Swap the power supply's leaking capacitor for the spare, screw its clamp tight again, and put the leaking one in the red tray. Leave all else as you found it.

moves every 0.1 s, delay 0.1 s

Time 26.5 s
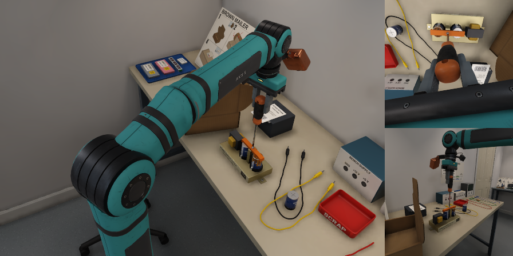C541 R555663461502600502447499585031

R500499494499569500500
R499499494499569500500
R498498494500569500500
R497498495500569500500
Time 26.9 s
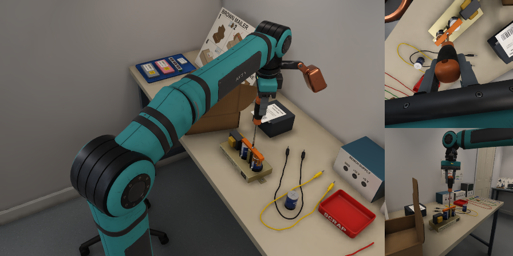C541 R555663460502600500515499599031

R497498495500567500500
R498499496499549500500
R498499498499527500500
hold
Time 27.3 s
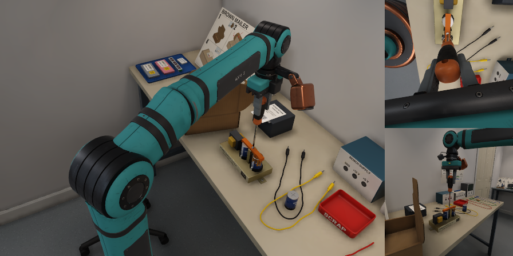C541 R554663459502600499576499565031

hold
R499498499
hold
R499499498
hold
R499503498
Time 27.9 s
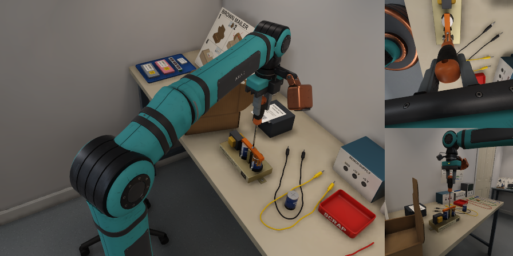C541 R554663459502600498578500563031

R499505499500498500500
R500505500500480500500
R501503501500458500500
R501502503500439500500
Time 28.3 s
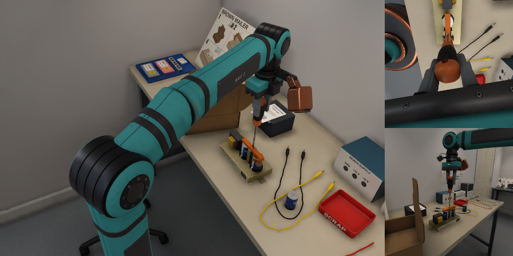C541 R554665459502600498575500566031

R501502503500432500500
R500502504500430500500
R499502503500430500500
R498502503500430500500
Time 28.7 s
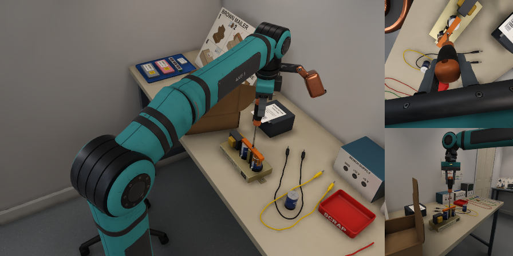C541 R555665460502600500501500600031

R497502503500431500500
R496502502500431500500
R496502502500430500500
R495502501500430500500
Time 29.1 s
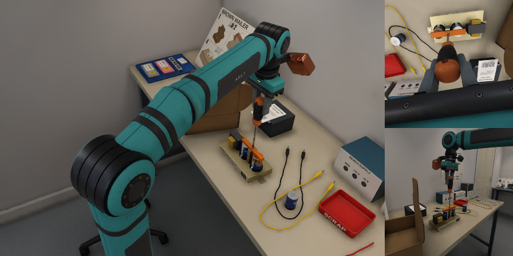C541 R554665462502600502435500576031

R495502500500430500500
R494502499500430500500
R495502498500430500500
R495502498500430500500
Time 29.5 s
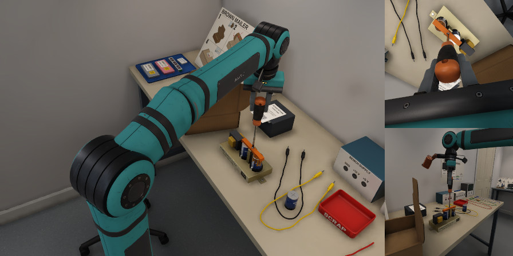C541 R553664462500600503400500505031

R495502497499431500500
R496502496499430500500
R496502496500430500500
R497502495500430500500
